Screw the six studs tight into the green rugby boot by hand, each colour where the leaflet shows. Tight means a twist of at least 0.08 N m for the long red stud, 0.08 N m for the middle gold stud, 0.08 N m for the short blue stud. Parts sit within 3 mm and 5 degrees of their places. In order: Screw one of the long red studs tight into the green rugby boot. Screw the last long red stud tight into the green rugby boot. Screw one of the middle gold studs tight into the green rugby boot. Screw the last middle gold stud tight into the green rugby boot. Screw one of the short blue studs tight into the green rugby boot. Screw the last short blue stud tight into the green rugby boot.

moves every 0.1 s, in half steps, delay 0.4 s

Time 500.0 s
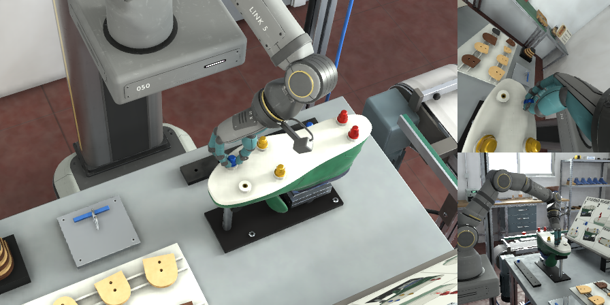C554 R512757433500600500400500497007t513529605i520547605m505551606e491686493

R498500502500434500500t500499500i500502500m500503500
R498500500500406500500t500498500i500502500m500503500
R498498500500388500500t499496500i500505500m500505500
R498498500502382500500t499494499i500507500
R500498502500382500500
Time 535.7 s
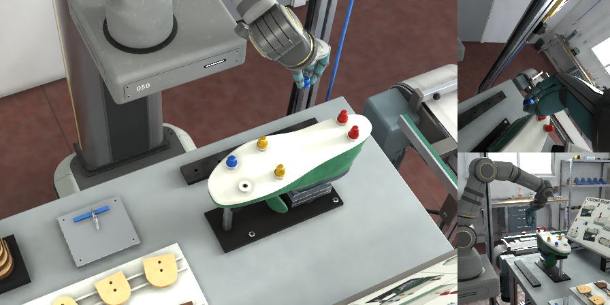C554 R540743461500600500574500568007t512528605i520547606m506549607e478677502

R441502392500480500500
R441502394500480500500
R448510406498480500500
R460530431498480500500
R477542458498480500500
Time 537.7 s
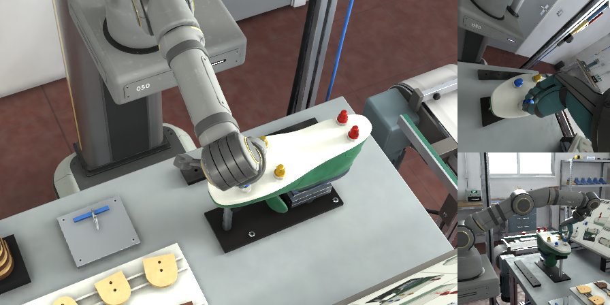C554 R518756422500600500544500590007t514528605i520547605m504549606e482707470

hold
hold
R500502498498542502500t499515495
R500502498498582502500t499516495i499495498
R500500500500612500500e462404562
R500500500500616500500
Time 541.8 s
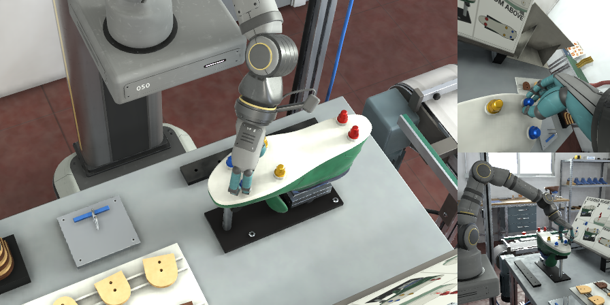C554 R518758422500600501481501402021t512522605i520555605m504556605e488677512

R498496498498418500500
R500496496500408498500
R502496496500396498500
R502496496500384498500
R502496498500376498500
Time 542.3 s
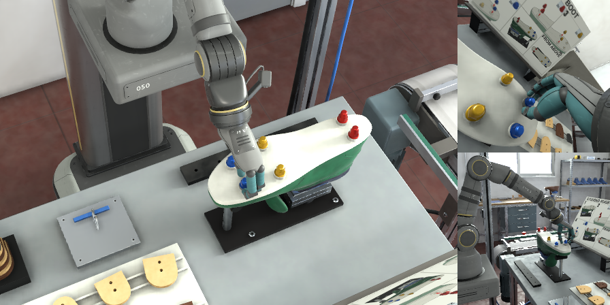C554 R518758422499600500549501413022t513521604i520557606m505556605e476675508

R500498498500372498500
R498498498502370498500
R498500498502372498500
R496500498502374498500
R496500498502406498500
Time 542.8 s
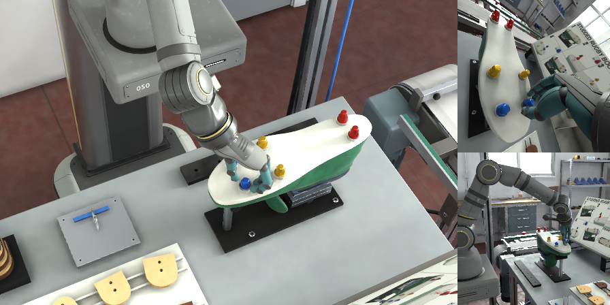C554 R518757422499600500598501480022t513522604i520556606m505556605e473681492

R498500500502448500500
hold
hold
hold
Rt500501500i500498500m500499500
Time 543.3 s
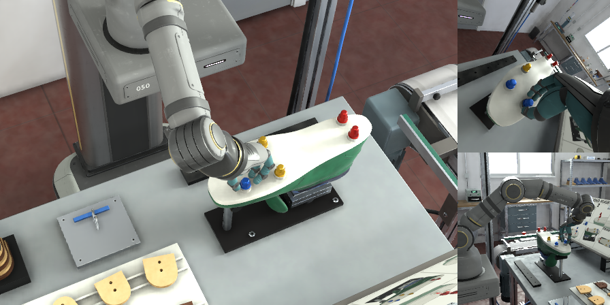C554 R518757422500600500577500564022t513522604i520556606m505556605e476697475

Rt500505500i500494500m500495500
hold
Rt500505500i500494500m500495500
Rt500504500i500494500m500495500
Rt500499500i500494500m500495500
Ri500493500m500499500
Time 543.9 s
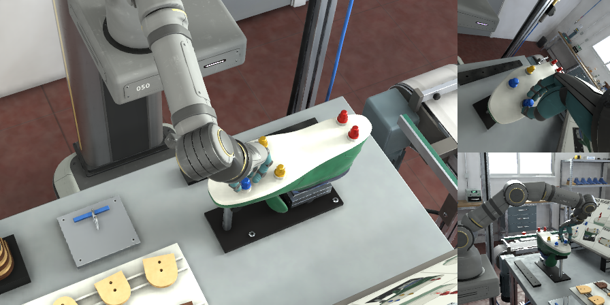C554 R518757422500600500574500567017t513524604i520553606m505554605e477697475

Rt500505499i500497499m500498499
Rt501511497i499496498m500497498
Rt501514496i498496497m500495498
R498500498500502500500t501511497m500495498
R498500500498534500500i499495498
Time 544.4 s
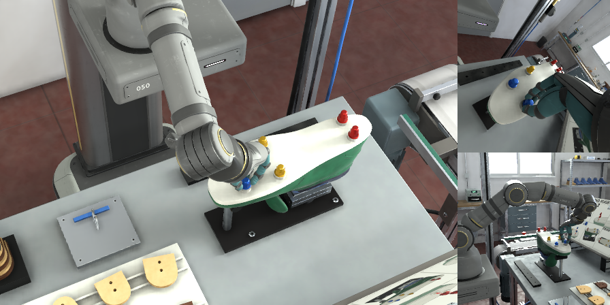C554 R518757422500600500574500567010t513524605i521546607m505549606e477697475

R500500500498578500500t500510497e486440553
R500500500498612500500t500511497m499494497
R500500500500626500500t501513496i498495498m499493497
R500500498500630500500t502514496i498494498m499492497
R500500498500630500500
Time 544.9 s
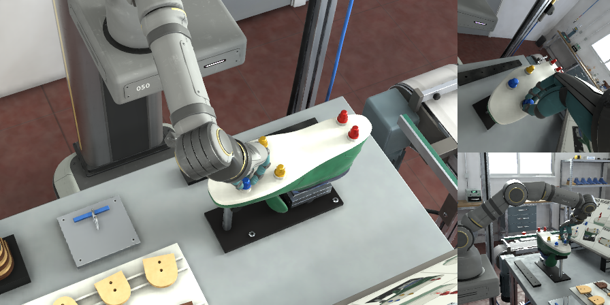C554 R518757422500600500582500558008t513527604i520546605m506550605e475692479

R498500498500624500500
R498502500500618500500
R498502500500608500500m500491496
R498502500500596500500
R500502500500584500500
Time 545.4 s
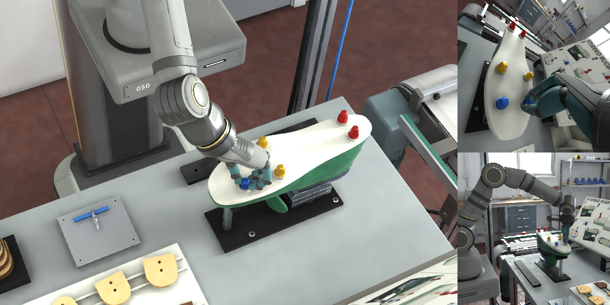C554 R518757422499600500592500462007t512528604i520546605m505550606e474678500

R500502500500580500500
R500502500500584502500e557506524
R500502498500590502500
R500500498500600504500t502511497m499491497
R500500498500612504500t502507498i499495498m499493497
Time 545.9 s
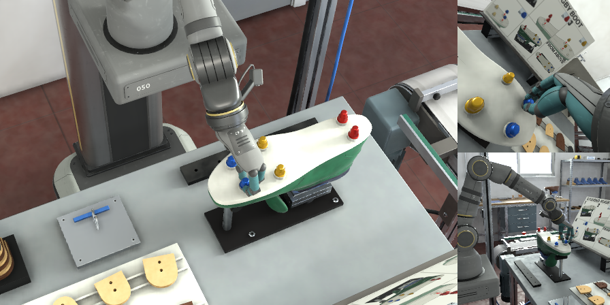C554 R518757422501600500537500407007t513529604i520546606m506551606e479675510

R498500498500624504500
R498500498500628502500
R498500498500630502500t501510497m499493497
R498500498500628502500
R498500500500608502500
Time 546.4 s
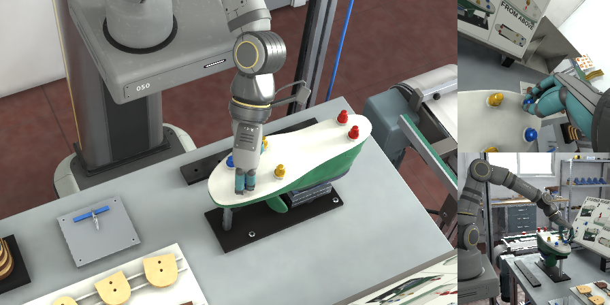C554 R518757422501600500461501408007t513528605i520546606m506551606e497681512

R500500500500564502500t502512496i499495498m499492496
hold
Rt503514495i498494498m499491496
hold
hold
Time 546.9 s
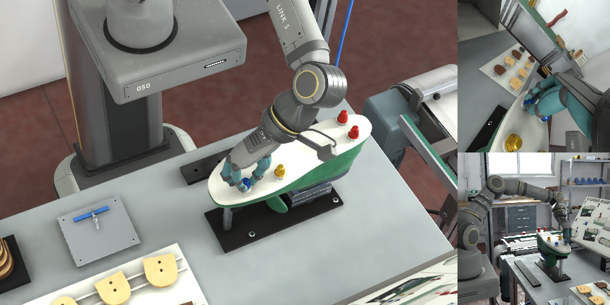C554 R518757421500600500402500480007t512528605i520546605m505550606e512698500

R498500502t501507498i499496499m500495498
R498500504500496498500t500501500i500499500m500499500
R498500504500484498500t500499500i501500500m500501500
R498500502500466500500t500498500i500501499m500502500
R498500502500434500500t499498500i500502499m500503500
